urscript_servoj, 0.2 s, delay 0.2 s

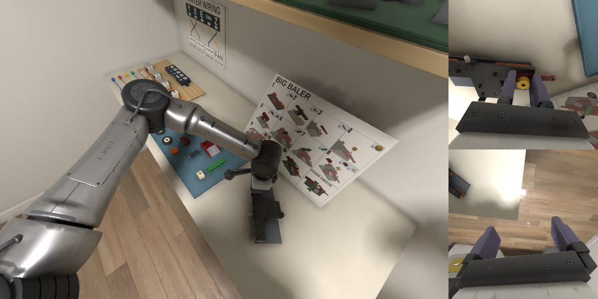R joints 143 72 -114 134 119 -98 61, 317 -317 318, 0 0 -100, 0 -100 0, 94. L joints 94 27 -110 104 89 -72 -165, 486 81 59, 0 0 -100, 88 47 0, 28. Torso joints 426. Base. Head 34 54. Camera 221 41 605, 49 33 -81, 55 -83 0
servoj([2.4888, 1.2609, -1.9956, 2.3386, 2.0770, -1.7183, 1.0572]) # right
rq_move(0) # right
servoj([1.6331, 0.4637, -1.9133, 1.8174, 1.5530, -1.2519, -2.8817]) # left
rq_move(180) # left
set_torso([0.426])
set_base([0.000, 0.000, 0.0000])
set_head([0.5869, 0.9412])

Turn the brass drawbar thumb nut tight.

servoj([2.4882, 1.2612, -1.9962, 2.3394, 2.0760, -1.7175, 1.0574]) # right
servoj([1.6278, 0.4656, -1.9072, 1.8177, 1.5486, -1.2556, -2.5785]) # left
set_base([0.000, 0.000, 0.0001])
